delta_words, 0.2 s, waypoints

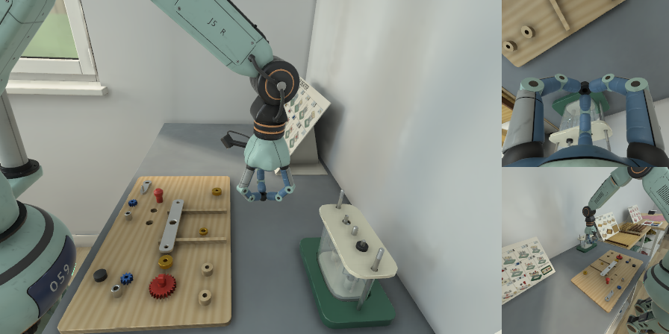R 41 347 478, -1 100 1, 80 0 60, 15, tips 0 -16 131, 13 7 132, -14 8 132. Base. Camera 492, 2 49 87, 100 -4 0

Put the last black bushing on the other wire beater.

R right 47 up 15 near 16 ccw 8 tipright 1 close 15t500509494i486492489m514492490 B500500500
